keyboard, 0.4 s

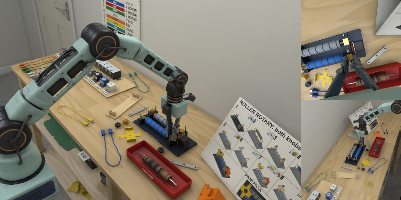R 109 813 949, 0 100 1, 65 0 -76, 17. Base. Camera 888, 1 56 83, 100 -2 0

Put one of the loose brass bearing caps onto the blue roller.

> d1 w3 x16
